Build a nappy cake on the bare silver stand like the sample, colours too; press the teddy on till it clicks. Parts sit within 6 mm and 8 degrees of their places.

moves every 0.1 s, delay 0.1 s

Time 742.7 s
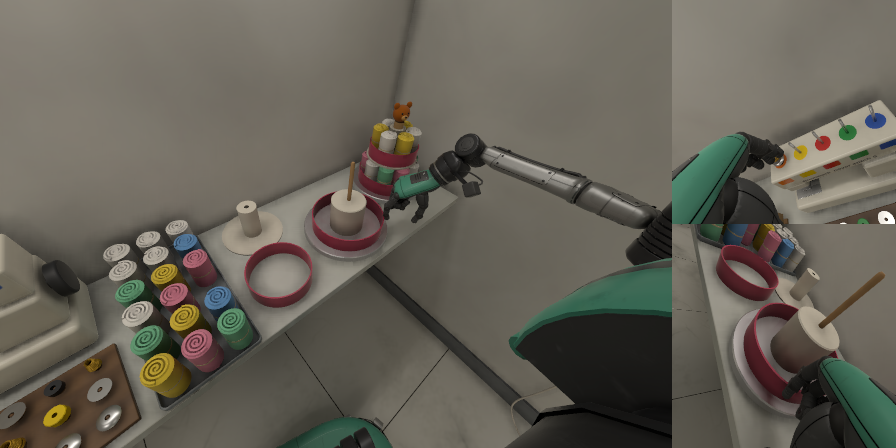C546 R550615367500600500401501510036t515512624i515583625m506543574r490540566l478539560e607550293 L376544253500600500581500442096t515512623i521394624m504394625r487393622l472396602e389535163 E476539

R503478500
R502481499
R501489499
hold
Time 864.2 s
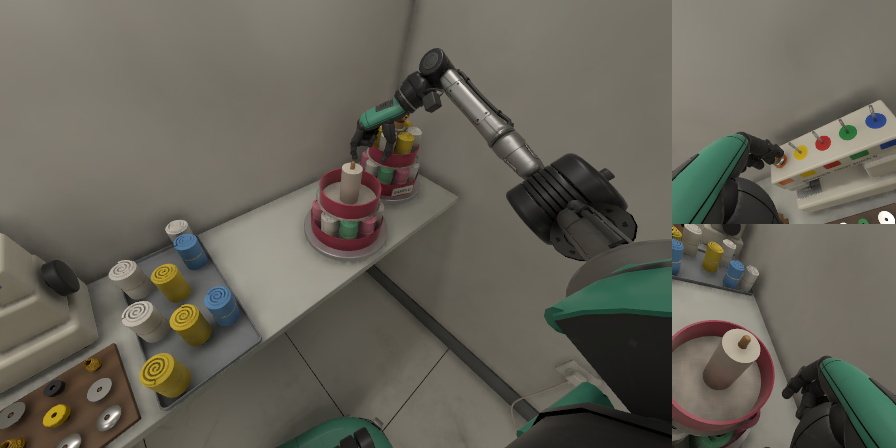C546 R526585389500600500401500511036t515512624i515582626m506543574r490540566l479539560e579552313 L376544253500600500581500442096t515512623i521394624m504394625r487393622l472396602e389535163 E476539

R459489494501502500500e489497504
R452487492502503500500
R447488488502503500500
R448491483502503500500
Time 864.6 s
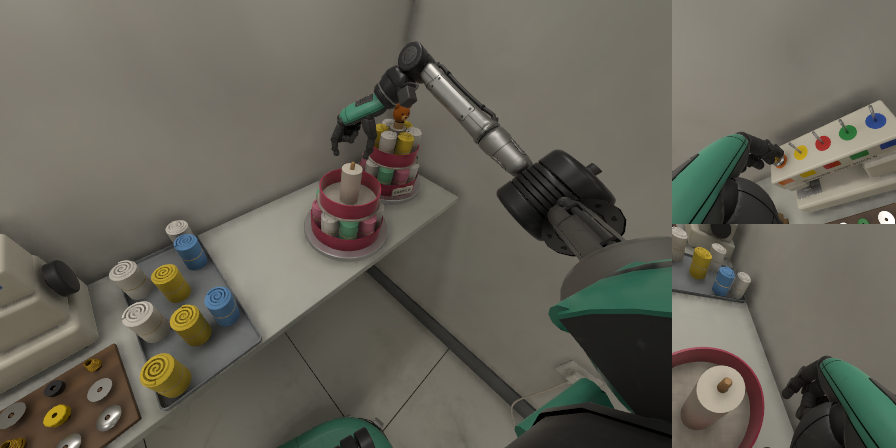C546 R512581387500600502401500514036t515512624i515582626m506543574r490540566l479539560e575551315 L375544253500600500581500442096t515512623i521394624m504394625r487393622l472396602e389535163 E476539

R451495476502504499500
R456500468503504499500
R462505460503504500500
R467509456502504500500e509509495
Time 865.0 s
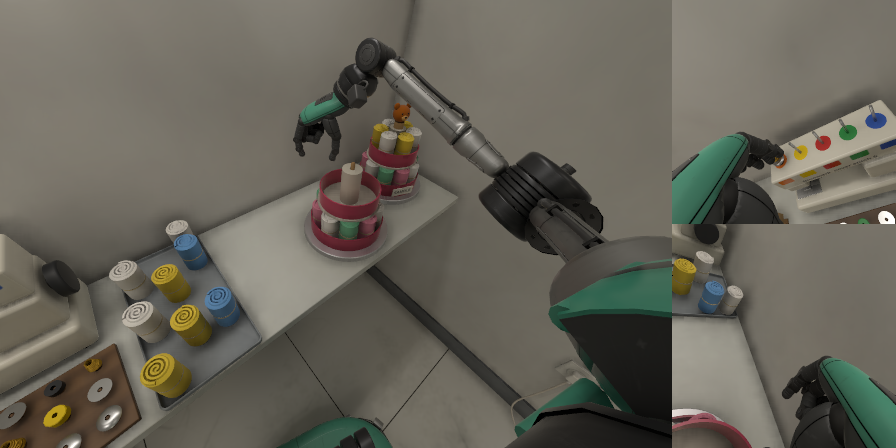C546 R492579378502600505402501519036t515512624i515582626m506543574r490540566l479539560e571553315 L376544253500600500581500442096t515512623i521394624m504394625r487393622l472396602e390535163 E476539

R471512453502504500500
R473512453502504499500
R473512452502504499500
R473512452502504499500
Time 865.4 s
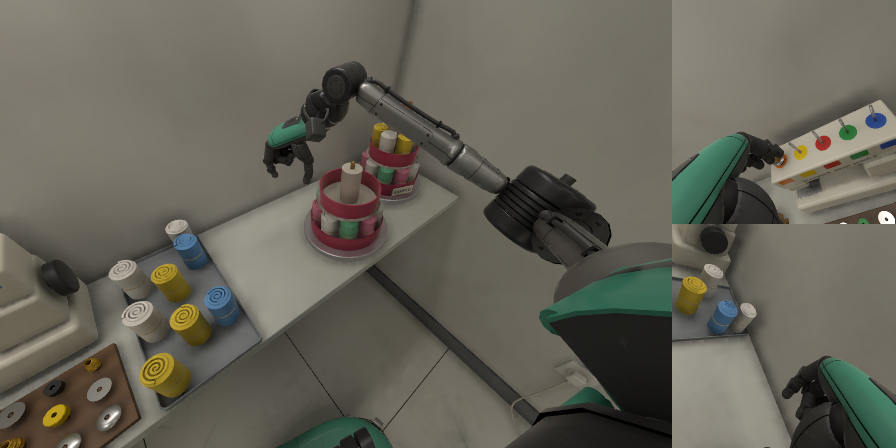C546 R479582360502600509403500524036t515512624i515582626m506543574r490540566l479539560e573557314 L376544253500600500581500442096t515512623i521394624m504394625r487393622l472396602e389535163 E476539

R473513451502504500500
R474513452502504500500
R474513453502504499500
R473512453502504499500
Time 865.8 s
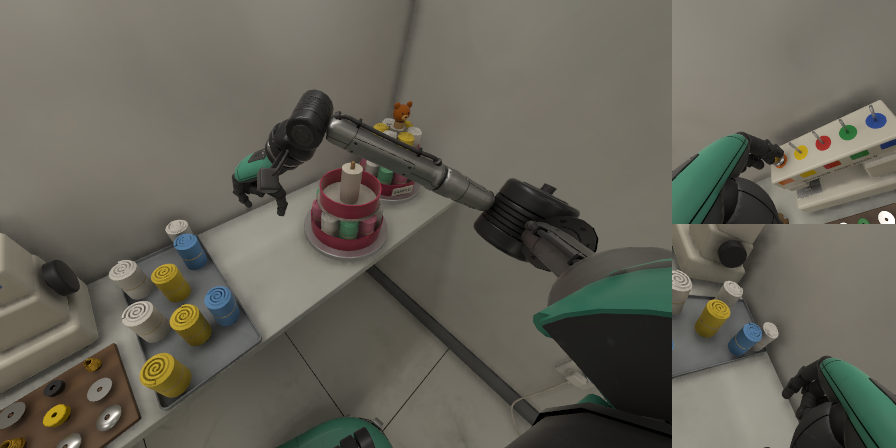C546 R468587340503599513405500530036t515512624i515582626m506543574r490540566l479539560e570561313 L376544253500600500581500442096t515512623i521394624m504394625r487393622l472396602e389535163 E476539

R473512452502504499500
R473512452502504499500
R473512453502504499500
R473512453502504499500
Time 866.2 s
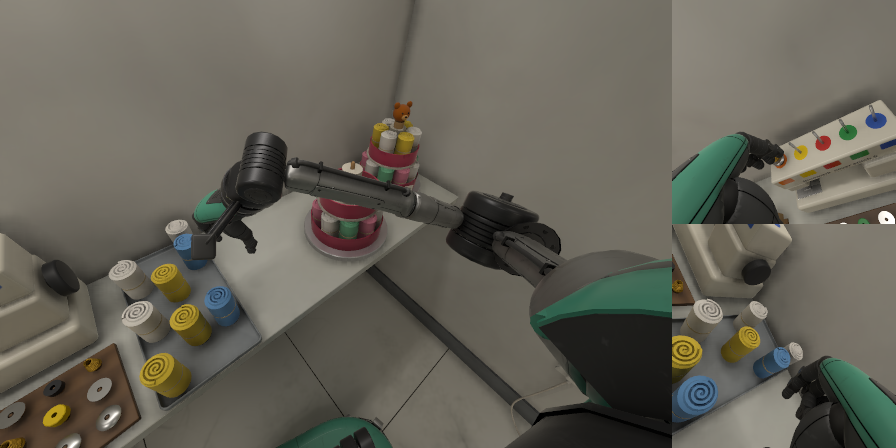C546 R457592321505599515406500535036t515512624i515582626m506543574r490540566l479539560e559566313 L376544253500600500581500442096t515512623i521394624m504394625r487393622l472396602e389535163 E476539

R474512453502504499500
R475512455502504499500
R479510464502503499500e467505492
R485507475502502499500
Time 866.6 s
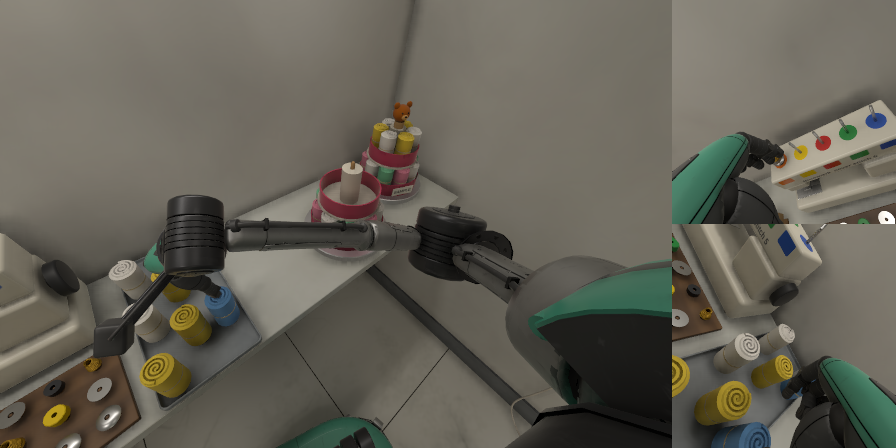C546 R446597302508598518409500541036t515512624i515582626m506543574r490540566l479539560e544572310 L376544253500600500581500442096t515512623i521394624m504394625r487393622l472396602e389535163 E476539

R493503487
hold
hold
hold
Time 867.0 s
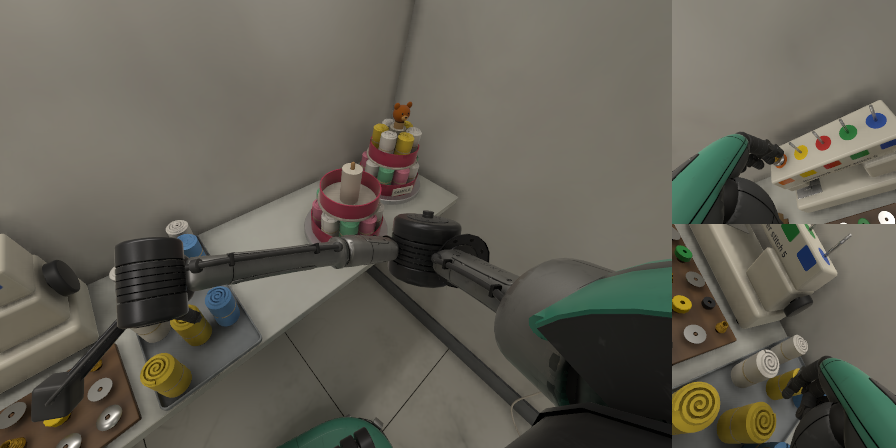C546 R442599295509598519409500542036t515512624i515582626m506543574r490540566l479539560e537572308 L376544253500600500581500442096t515512623i521394624m504394625r487393622l472396602e390535163 E476539

R500507499t500502500i500498500
R499515498t500504500i500497500m500500499r500500499l500500499
R499519499i500497500m500500497r500500497l500500498
R500517500t500504500i500497500m500500501r500499500l499500500
